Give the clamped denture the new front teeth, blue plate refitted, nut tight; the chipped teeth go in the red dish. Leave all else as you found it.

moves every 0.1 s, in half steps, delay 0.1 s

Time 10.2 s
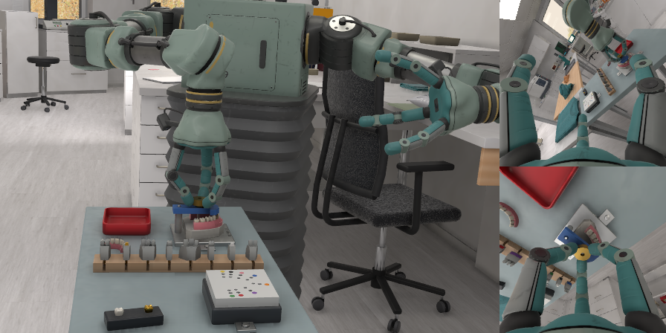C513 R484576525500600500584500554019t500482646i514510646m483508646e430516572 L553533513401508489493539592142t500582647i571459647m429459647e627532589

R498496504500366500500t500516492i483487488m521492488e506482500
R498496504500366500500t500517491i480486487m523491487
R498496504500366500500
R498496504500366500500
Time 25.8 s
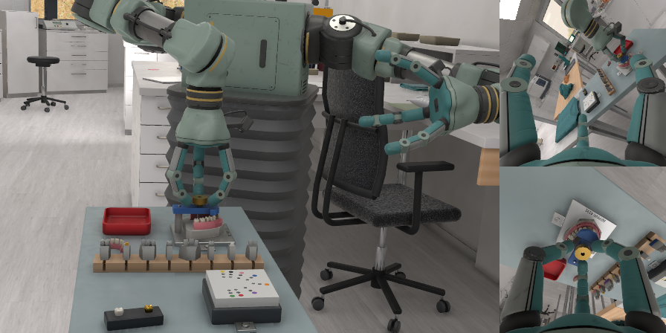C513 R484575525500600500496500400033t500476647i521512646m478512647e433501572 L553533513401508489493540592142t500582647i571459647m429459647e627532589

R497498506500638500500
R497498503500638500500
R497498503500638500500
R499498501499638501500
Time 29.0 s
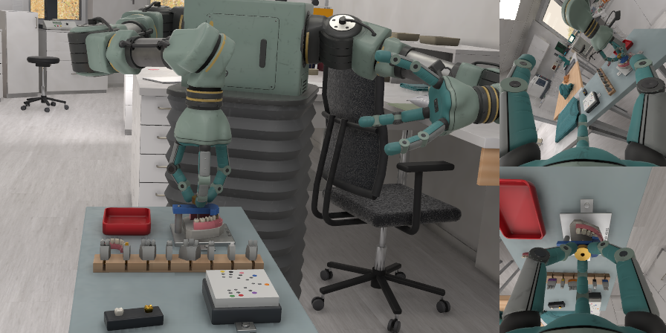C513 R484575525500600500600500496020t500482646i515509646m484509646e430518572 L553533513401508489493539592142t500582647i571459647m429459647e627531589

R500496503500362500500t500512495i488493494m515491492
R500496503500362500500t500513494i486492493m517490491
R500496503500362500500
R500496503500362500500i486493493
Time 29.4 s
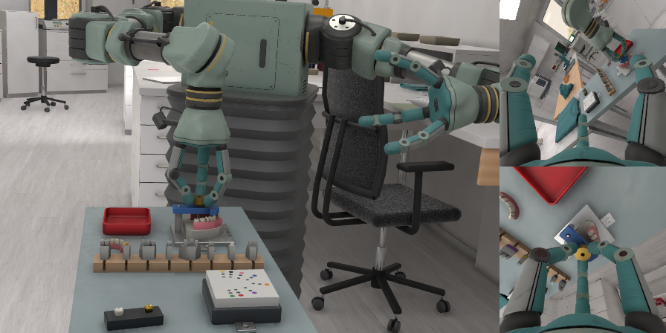C513 R484575525500600500577500564019t500483646i515508646m484509646e430513572 L553533513401508489493540592142t500582647i571459647m429459647e627531589

R498496504500362500500m516490491
R498496504500362500500e509488497
R498496504500362500500
R500496506500362500500
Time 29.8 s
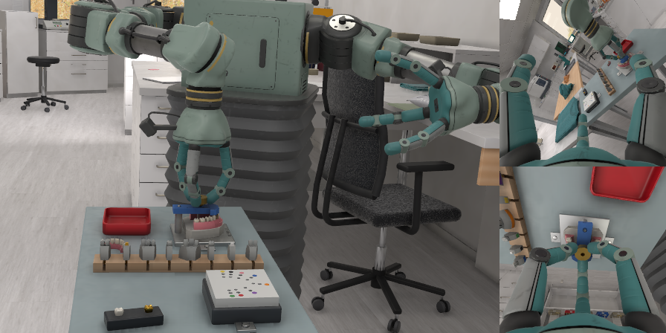C513 R484575525500600500504500600019t500483646i515508646m484509646e430510572 L553533513401508489493539592142t500582647i571459647m429459647e627531589

R500496506500362500500
R500496506500362500500
R500496506500362500500
R498496504500362500500i485494492
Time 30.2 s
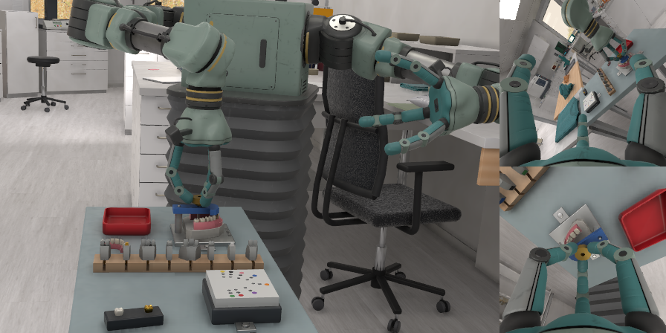C513 R484575525500600500429500570019t500483646i515508646m485509646e431506572 L553533513401508489493539592142t500582647i571459647m429459647e627531589

R498496504500362500500
R497496506501362501500
R497496506501362501500
R497496506500362500500
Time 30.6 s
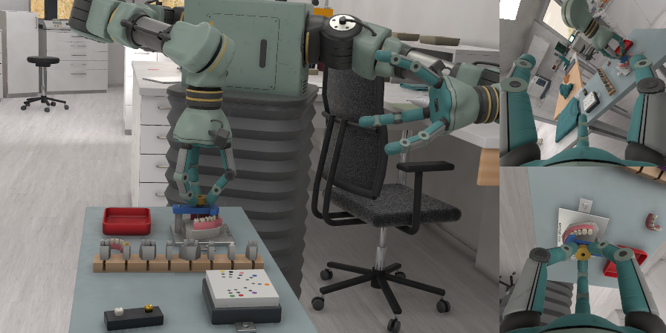C513 R484575525500600500400500494019t500483646i515508646m485509646e432503572 L553533513401508489493539592142t500582647i571459647m429459647e627531589

R497496506500362500500
R497496506500362500500
R496496504500362500500e511496497
R496496504500364500500t500510495i488495494m513491493
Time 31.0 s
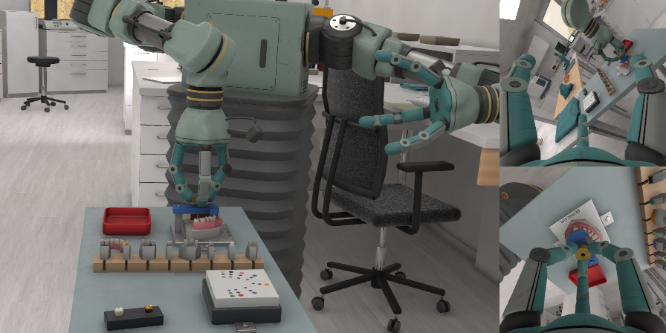C513 R484575525500600500438500422019t500483646i515509646m484509646e432501572 L553533513401508489493539592142t500582647i571459647m429459647e627531589

R496496504500364500500t500504499i495498498m505496498
R497496503500368500500t500499500i501500500m499500500
R497496503500404500500t500498500i502501500m498501500
R497496503500448500500t500497500i503501500m498502500
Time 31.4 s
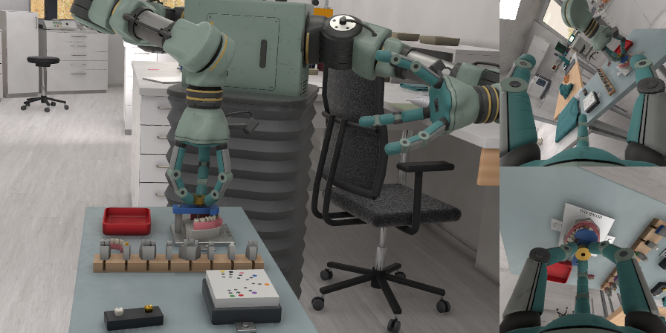C513 R484575525500600500514500401022t500481647i516510646m483509647e433499572 L553533513401508489493540592142t500582647i571459647m429459647e627531589

Rt500496500i503502500m497502500
Rt500496500i504502500m497502500
Rt500497500
R500498503500506500500t500498500 Lt500497500i497502500m503502500
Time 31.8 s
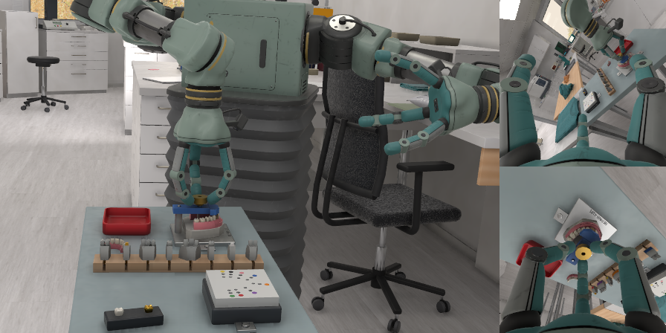C513 R484575525500600500528500404030t500477647i520511646m480511647e433499572 L553533513401508489493540592142t500582647i571459647m429459647e627532589

R500498503500540500500 L498498504494500497500t500488500i490506500m510506500
R498498504500584500500 L497498506487500495500t500488500i490506500m510506500
R498498504500616500500e499520499 L498500507478502491500t500490500i490505500m510505500
R497498503500628500500 L497502508466502488500t500493500i491505500m509505500
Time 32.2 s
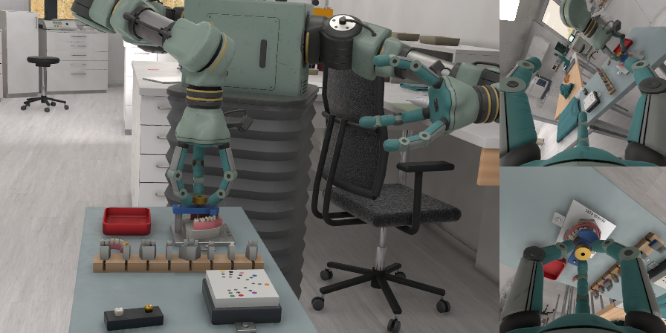C513 R484575525500600500488500401033t500476647i521512646m479512647e433500572 L553533513401510489494545589123t500570647i560465647m440465647e628531589

R498498504500630500500 L497504508454504483500t500494500i490506500m510506500
R497498503499632501500 L498506510443506477500t500495500i491506500m509506500
R498496504497632500500 L500508511433510473500t500494500i491506500m509506500
R498498504497632500500 L498508513424512470500t500493500i490506500m510506500
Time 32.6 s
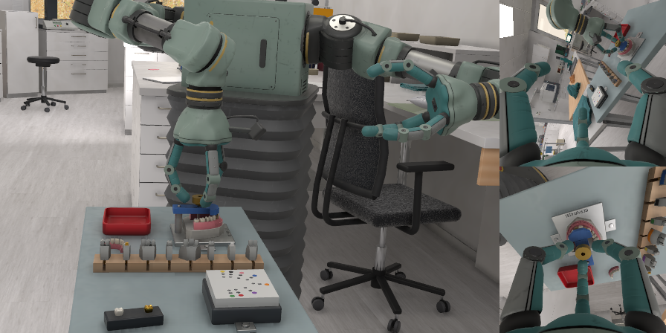C513 R484575525500600500427500431033t500476647i521512646m479512647e432502572 L553535514402517488503567574104t500563647i551471647m449471647e629530590

R498498504499632499500 L495510513422516467500t500492500i490505500m510505500
R497498503500630500500 L495510513422518467500t500492500i490505500m510505500
R497498503500630500500 L495510513422520467500t500492500i490506500m510506500
R499498501499630499500 L498510513422524467500t500492500i490506500m510506500
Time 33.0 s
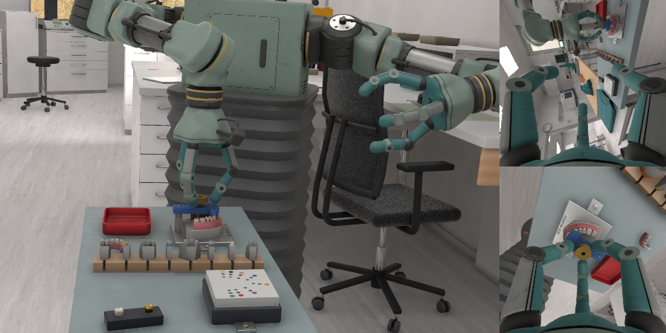C513 R484575525500600500400500504033t500476647i521512646m479512647e432504572 L553538516406530486524591534081t500554647i540477647m460477647e630529591

R500496503499632499500 L497512514423526466500t500492500i489506500m511506500
R498496504499632499500 L498510513424528464500t500489500i489506500m511506500
R498498504500632500500e501526499 L495510513424532464500t500488500i495503500m505503500
R498498504500632500500 L495510513426534463500t500488500i495503500m505503500
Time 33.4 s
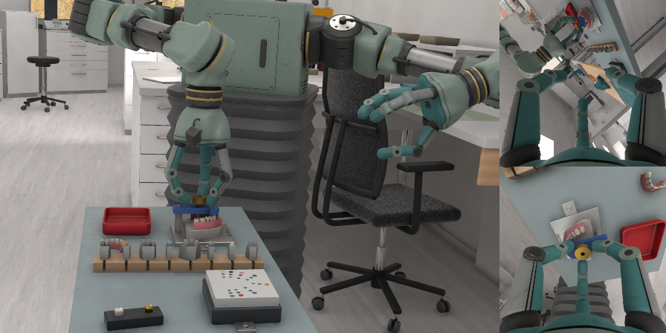C513 R484575525500600500433500574033t500476647i521512646m479512647e431507572 L553541517411543483545588485055t500543647i528484647m472484647e631527592

R499498501500632500500 L495512513429536463500t500487500
R498498504500630500500 L497512514430538464500t500497499i494503498m506503498
R498498504500630500500 L498512513432540463500t500497500i498501500m502501500
R498498504500630500500 L498510513432542463500t500497499i497502499m503502499
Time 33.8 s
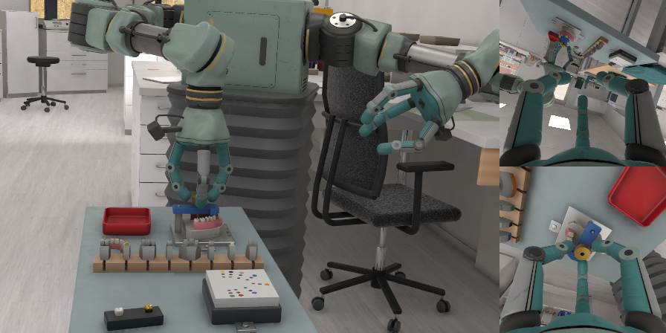C513 R484575525500600500516500599033t500476647i521512646m479512647e430510572 L553544519419556481553555436040t500532647i523487646m477487646e631525593

R499498501497632500500 L497510514433546462500t500490498i492505497m508505497
R499498501497632500500t500504500i498499501m504498500 L495510513436548462500t500499500i501500500m499500500
R500498503499632499500t500505500i497498501m505497500 L495512513439550459500t500499501
R498498504500626500500t500505500i496498500m505497500 L495512513440550460500t500502501i505497502m495497502
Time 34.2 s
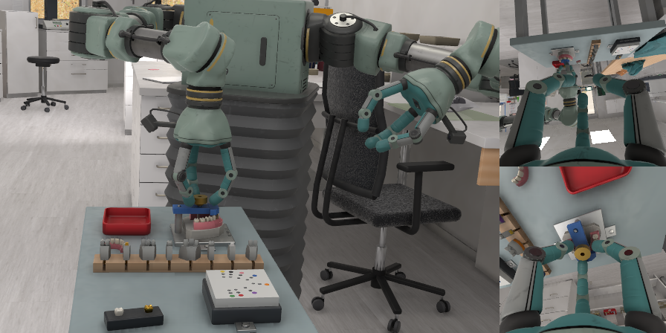C513 R484575525500600500576500565030t500477647i521512647m480511647e430514572 L553546521427565479541518411032t500527646i520489645m480489645e631523592

R498498504500590500500t500505500i495497500m505497500 L495512513442552459500
R498498504500544500500t500505500i495497500m501499500 L495510513444554459500
R498496504500476500500t500501500i495497500m501500499 L495510513446556458500
R498496504500420500500t500503499i497498499m505497498 L497510514449560458500
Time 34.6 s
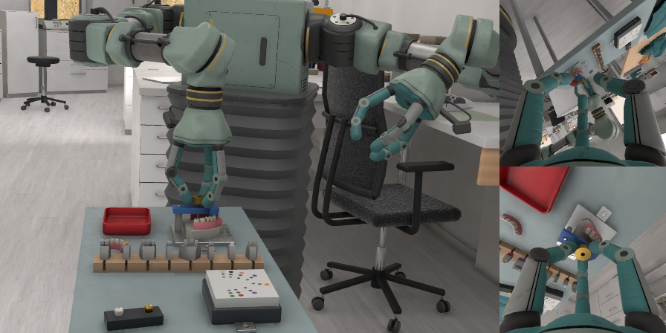C513 R484575525500600500597500526022t500481648i516509648m483510648e430515572 L553549522439575476505473404038t500528647i523487647m477487647e630522591

R498496504500382500500t500508496i492495495m512493494 L497512514452560458500
R500498503500370500500t500511495i489492493m516492492e506486497 L495512513452562458500
R498496504500370500500t500512495i488492493m516493492 L495512513454564458500
R498496504500370500500t500512494i487491492m517493491 L495512513457564455500
